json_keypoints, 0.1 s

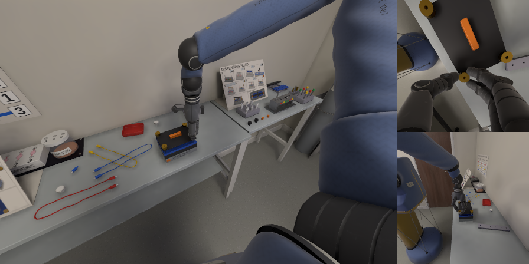R 619 -219 122, 0 0 -100, 91 -41 0, 16, tips 0 -20 177, 15 18 178, -15 19 178. Base. Camera 133 -39 592, 69 -29 -66, -39 -92 0
{"arm": {"points": [619.2, -219.2, 241.8, 603.0, -211.5, 121.8, 635.8, -226.3, 121.8], "thumb": [0.0, -20.0, 176.9], "index": [15.2, 17.7, 178.1], "middle": [-15.2, 19.3, 178.4]}, "base": [0.0, 0.0, 0.000]}

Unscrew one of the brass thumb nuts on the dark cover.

{"arm": {"points": [619.2, -217.9, 244.5, 601.2, -207.3, 124.5, 636.4, -229.5, 124.5], "thumb": [0.0, -23.0, 176.9], "index": [15.2, 21.7, 178.1], "middle": [-15.2, 23.3, 178.5]}, "base": [-0.1, 0.0, 0.000]}
